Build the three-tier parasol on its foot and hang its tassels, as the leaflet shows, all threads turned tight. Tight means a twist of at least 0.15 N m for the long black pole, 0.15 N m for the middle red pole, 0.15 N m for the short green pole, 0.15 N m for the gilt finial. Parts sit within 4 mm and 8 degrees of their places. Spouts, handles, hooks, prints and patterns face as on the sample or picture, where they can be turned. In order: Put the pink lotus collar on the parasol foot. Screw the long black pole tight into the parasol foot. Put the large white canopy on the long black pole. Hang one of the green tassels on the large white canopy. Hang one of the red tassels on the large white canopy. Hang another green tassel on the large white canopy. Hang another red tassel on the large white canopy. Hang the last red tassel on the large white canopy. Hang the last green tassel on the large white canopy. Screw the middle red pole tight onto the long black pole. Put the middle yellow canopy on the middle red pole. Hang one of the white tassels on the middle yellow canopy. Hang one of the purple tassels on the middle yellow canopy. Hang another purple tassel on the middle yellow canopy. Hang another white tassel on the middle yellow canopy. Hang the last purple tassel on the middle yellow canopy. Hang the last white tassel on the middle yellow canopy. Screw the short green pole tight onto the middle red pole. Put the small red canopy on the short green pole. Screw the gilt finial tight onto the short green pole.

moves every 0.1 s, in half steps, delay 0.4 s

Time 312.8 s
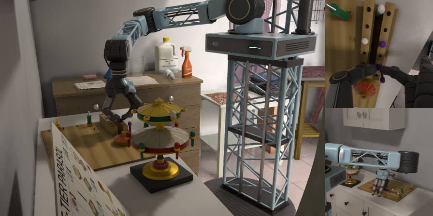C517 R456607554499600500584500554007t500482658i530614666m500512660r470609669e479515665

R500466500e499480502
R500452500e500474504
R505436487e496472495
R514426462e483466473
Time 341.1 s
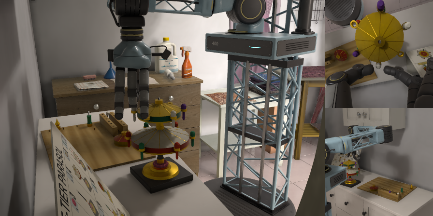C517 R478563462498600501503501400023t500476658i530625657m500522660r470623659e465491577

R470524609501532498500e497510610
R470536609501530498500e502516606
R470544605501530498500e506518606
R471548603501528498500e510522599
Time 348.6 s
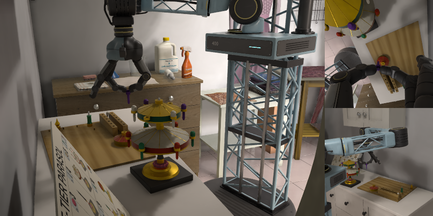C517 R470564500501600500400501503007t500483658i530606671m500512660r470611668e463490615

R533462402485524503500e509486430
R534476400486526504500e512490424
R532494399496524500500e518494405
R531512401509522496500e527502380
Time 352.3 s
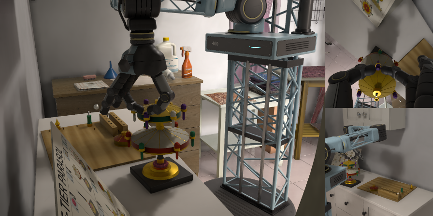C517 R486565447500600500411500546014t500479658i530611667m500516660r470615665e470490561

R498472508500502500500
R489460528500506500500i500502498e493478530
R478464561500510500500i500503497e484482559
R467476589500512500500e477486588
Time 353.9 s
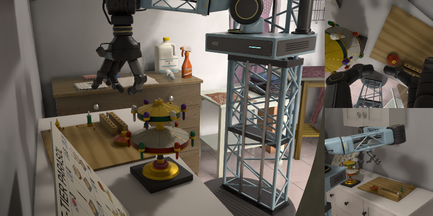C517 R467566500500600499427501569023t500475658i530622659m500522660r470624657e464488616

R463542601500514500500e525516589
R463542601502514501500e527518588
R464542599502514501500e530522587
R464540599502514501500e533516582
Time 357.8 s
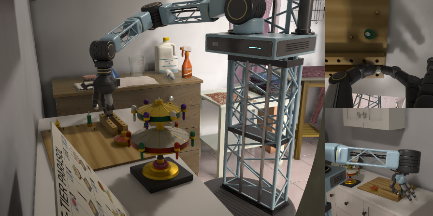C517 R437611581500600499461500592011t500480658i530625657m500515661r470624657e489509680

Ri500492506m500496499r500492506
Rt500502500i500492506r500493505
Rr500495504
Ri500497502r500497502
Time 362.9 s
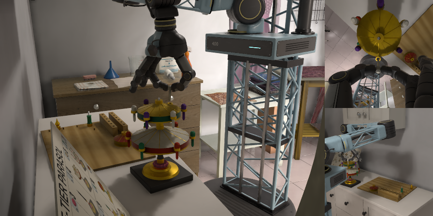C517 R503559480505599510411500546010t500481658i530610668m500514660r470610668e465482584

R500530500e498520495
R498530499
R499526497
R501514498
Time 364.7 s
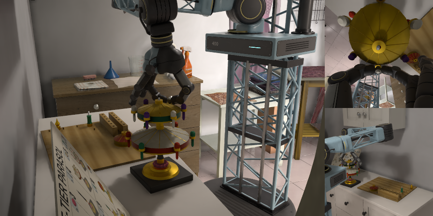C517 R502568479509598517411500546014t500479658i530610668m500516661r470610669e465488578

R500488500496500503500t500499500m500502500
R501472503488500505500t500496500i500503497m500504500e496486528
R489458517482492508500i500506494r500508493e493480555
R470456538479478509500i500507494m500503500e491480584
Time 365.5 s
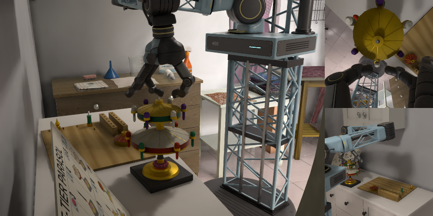C517 R501562480504600509409500542029t500473658i530618663m500525660r470621660e465485583

R424538581499452502500i500501499e505526596
R426538581500452500500e508526591
R424536581500452500500e510528585
R424538581502452501500e513526585
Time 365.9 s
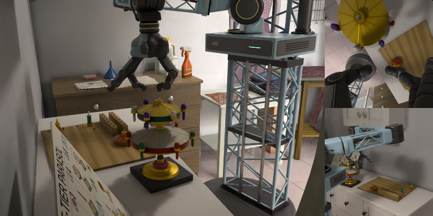C517 R487563495501600499401501514031t500472658i530624658m500526660r470624657e463487606

R425538582501452503500e517524582
R424538581499452502500e520520577
R422536580500452500500e521522575
R424538581502452501500e521518566
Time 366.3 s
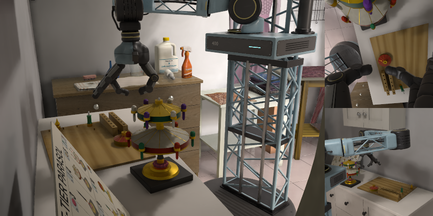C517 R472570511501600499402501480031t500472658i530625657m500526660r470624657e464492625

R424536581501452503500
R424538581501452503500
R424534581501452503500e522522555
R424536581500452500500e521528550
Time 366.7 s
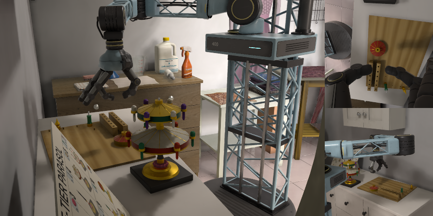C517 R456578528502600499415501448031t500472658i530625657m500526660r470624657e468498641

R425538582500452500500
R424538581501452503500
R426536578501456503500
R431536576501462503500
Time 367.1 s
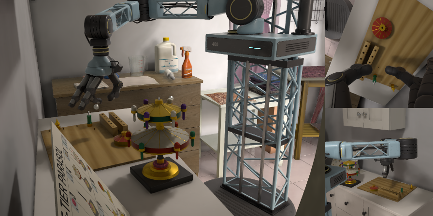C517 R441585545501600500437500422031t500472658i530625657m500526660r470624657e473500653

R446536557499470502500e514542524
R471536532501478503500e508544514
R489528512502486501500e502530501
R497512501
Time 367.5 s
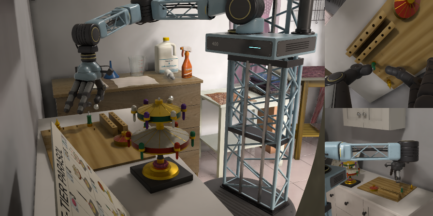C517 R426593561501600500465501406031t500472658i530625657m500526660r470624657e477502661

hold
hold
hold
hold
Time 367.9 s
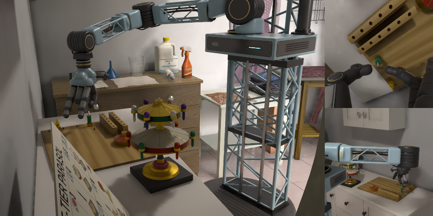C517 R420600568501600500479501402031t500472658i530625657m500526660r470624657e478508664

hold
R502514501
R502530501
R502544501e501526498
R501546498e500530496
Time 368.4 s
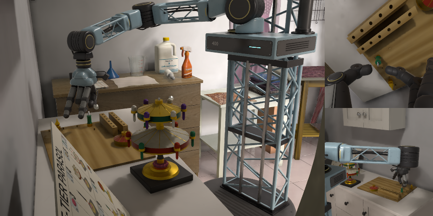C517 R420600567501600501479501402031t500472658i530625657m500526660r470624657e478508664

R503542499e500526496
R500532500e501518498
R500520500
hold
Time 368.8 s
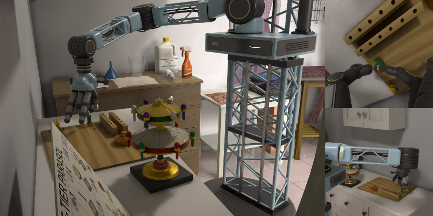C517 R420606568501600501478501402031t500472658i530625657m500526660r470624657e478511664

R500498500
Rt500502500m500498500
Rt500505500m500495500
hold
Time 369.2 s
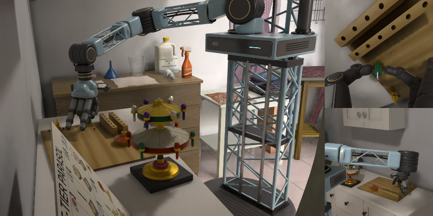C517 R420612567501600501479501402031t500472658i530625657m500526660r470624657e478515663

Rt500504500m500495500
Rt500503500m500495500
Rt500503500m500495500
Rt500503500m500495500
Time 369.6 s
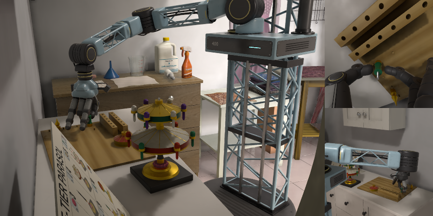C517 R420612568501600501479501402025t500474658i530625657m500523660r470624657e478515663

Rt500504500m500495500
Rt500499500m500499500
Rt500501499i500498501m500497498r500499501
Rt500502498i500494505m500495497r500496504
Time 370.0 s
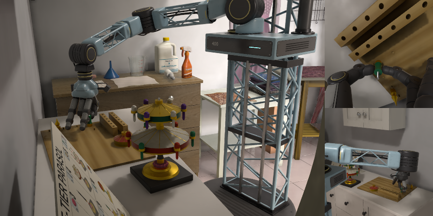C517 R420612568501600501479501402016t500478658i530625657m500517660r470624657e478515663

Rt500504497i500493506m500493496r500493506
Ri500492506r500492507
Rt500505498i500492506m500493497r500492506
Ri500492506r500492506
Ri500492505r500494505
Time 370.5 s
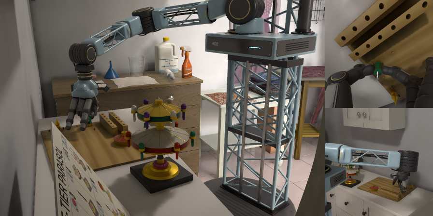C517 R420612568501600501479501402013t500479658i530621660m500515660r470622660e478515663

Ri500492505
Ri500492505r500499500
R500486500i500492505r500497502
R500464500i500492504m500492496r500495503
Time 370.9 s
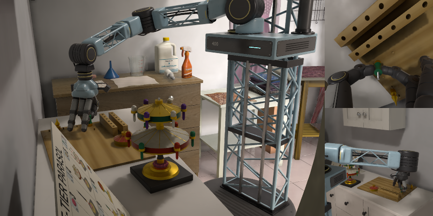C517 R420612568501600501479501402012t500480657i530611667m500515660r470609669e478515663

R508440489500496500500e497468501
R525428466500490500500e494462494
R541426442500484500500i500497501r500498501e486464479
R552432426500480500500e482462470
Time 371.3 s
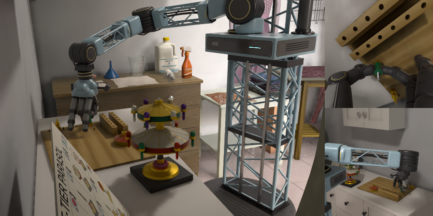C517 R420610568501600501479501402012t500480657i530601674m500515660r470607671e478515663

R558440418500478500500e478466461
R561444417501476498500r500498501e477472455
R561442417501476498500
R559442416499476497500e477470446
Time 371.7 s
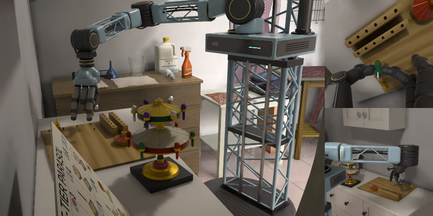C517 R426596560500600501486501401012t500480657i530596676m500515660r470603673e477507662

R559442416499476502500e480474446
R561442417499476506500r500498501e481472444
R561444417499476506500e482468445
R559440416498476504500e482464440
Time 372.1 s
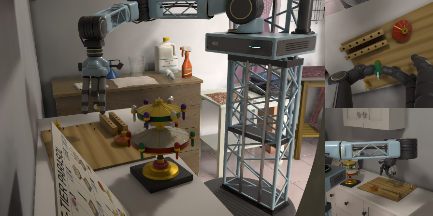C517 R438584543500600501503501400012t500480657i530595676m500515660r470601674e473500653

R560444419499478497500e483472431
R559444416501478494500e483476427
R560446414501476494500e484478416
R561450413503474495500e486478413
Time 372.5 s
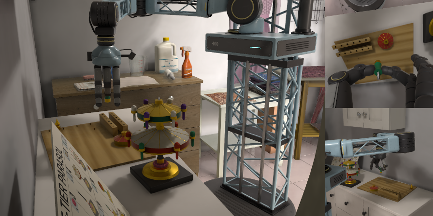C517 R450572526496600500520501402012t500480657i530595676m500515660r470599675e469494642

R563454414502474496500e489482412
R564458412501476498500e492480409
R565464410498476499500e496482407
R566468408498474499500e499486406
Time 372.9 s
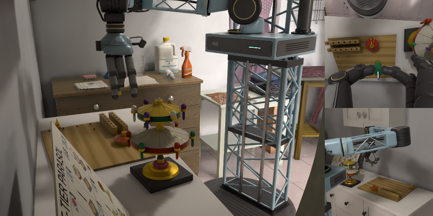C517 R462561509499600500536501407012t500480657i530595676m500515660r470599675e465488626

R566472408500474500500e503488403
R566472408500474500500e507488399
R565472410500474500500e511490401
R561474413498478499500e514490407
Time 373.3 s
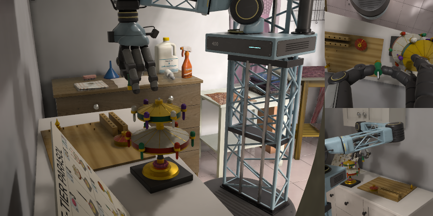C517 R475553491500600501552501414012t500480657i530595676m500515660r470599675e463484608

R553478428498480499500e514490424
R538484448498484499500e512494445
R522490471499490502500e507500465
R508498489e503502486
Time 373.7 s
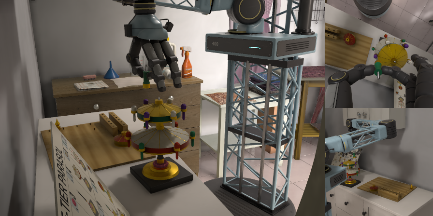C517 R489547472500600501567501426012t500480657i530595676m500515660r470599675e465482587

R504500497500498500500e500500500
hold
R500500500498500499500
hold
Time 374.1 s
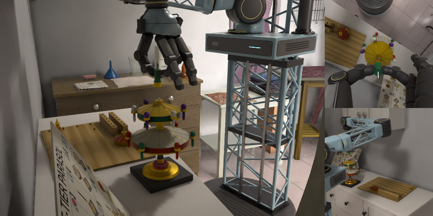C517 R496544463500600501574501432012t500480657i530595676m500515660r470599675e467480574

R499500502
hold
hold
Re498512499
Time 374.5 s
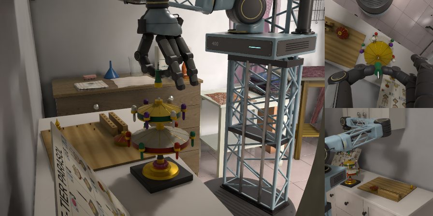C517 R496545462500600500574500433012t500480657i530595676m500515660r470599675e467480574

Re497532494
Re494550494
Re494562490
Re496562491
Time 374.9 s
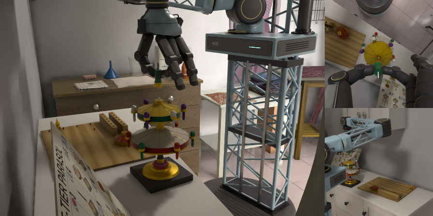C517 R496545463500600500574500432012t500480657i530595676m500515660r470599675e467480574

Re499554490
Re500556488
Re501552485
hold
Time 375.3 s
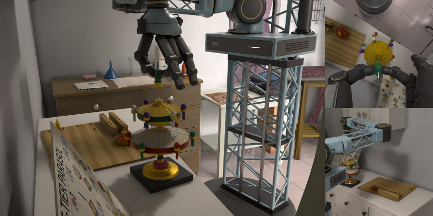C517 R496545463500600500574500432012t500480657i530595676m500515660r470599675e466489574

hold
R500498500
hold
hold
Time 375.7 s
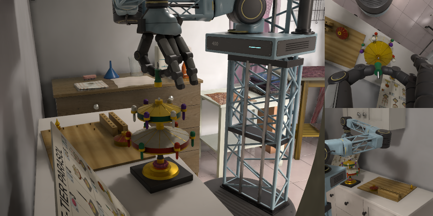C517 R496545463500600500574500432012t500480657i530595676m500515660r470599675e466500572

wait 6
R502514501e495494509
R503528504499500497500e497486514
R501532503497500496500e495484522
R499524502495500497500e496482520
R501514503496500498500
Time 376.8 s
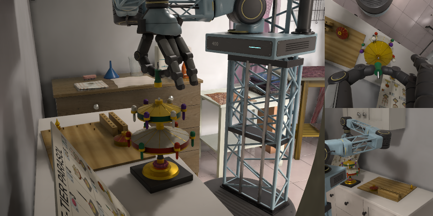C517 R496545463500600500574500432012t500480657i530595676m500515660r470599675e466501571

Rt500503499r500499500
R500498500
hold
Rr500497501
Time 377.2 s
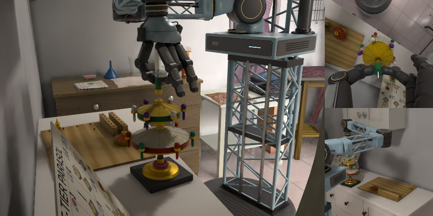C517 R496550463502600499574498432012t500480657i530595676m500515660r470599675e465498574

hold
hold
R500500500
R500502500
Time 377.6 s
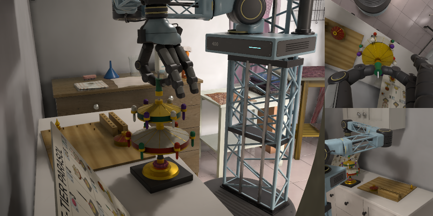C517 R496551463502600498574497432012t500479657i530595676m500515660r470596676e465498575

R498506499
R500508500
R500510500
R500510500
R500508500
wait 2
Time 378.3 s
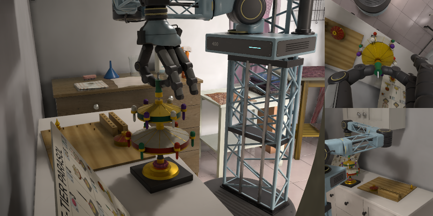C517 R496552463502600498574497432012t500479657i530595676m500515660r470595676e465498575

R499500502
hold
Rt500504499m500490495
R501500503504500502500m500490494
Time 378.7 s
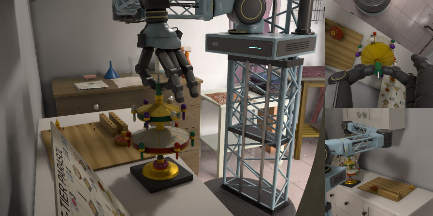C517 R496553463502600498574497432012t500479657i530595676m500515660r470595676e465499575

R501502503504506505500t500505498r500499500
R500502500503534504500e502494492
R500500500502564501500e501500494
R499500502500582500500
R500502500500586500500e500498500
R499500502500586500500
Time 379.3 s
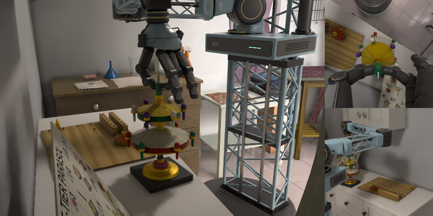C517 R496554463500600500571500430011t500480657i530595676m500514659r470595676e466497574

R497500501500586500500e500502500
R497500501500586500500
R497500501498586499500e499498506
R497500501498586499500e500492504
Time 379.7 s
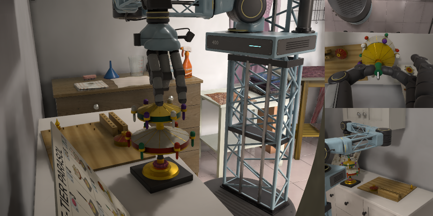C517 R496554463500600500524500403011t500480657i530595676m500515659r470594676e466496573

R498500504500586500500e499498506
R496500503501588498500
R496500503501588498500e499492506
R498500504500586500500e499494506
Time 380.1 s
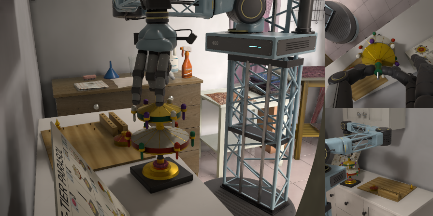C517 R495554462500600500465500406011t500480657i530595676m500515659r470594676e466495573

R498500504500586500500e499496506
R498500504500586500500e499496506
R497500505500586500500
R497500505500586500500e499492506
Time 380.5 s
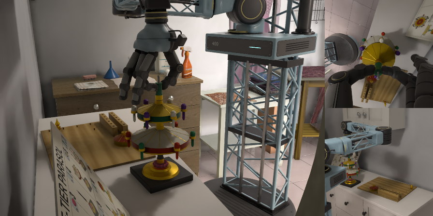C517 R495554462501600500418501443012t500480657i530595676m500515659r470594676e466494574

R499500506500586500500e499494506
R500500504498586499500e499496506
R500500504500586500500e500492504
R500498504500586500500
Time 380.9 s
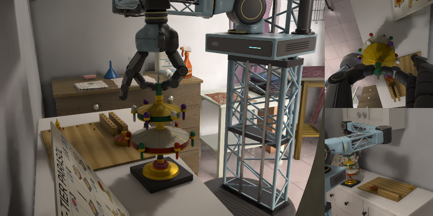C517 R495554463500600500400500507012t500479658i530595676m500514659r470594676e466492574

R500496504500582500500e500490504
R500494504498554499500
R500494504
R501494503500504500500
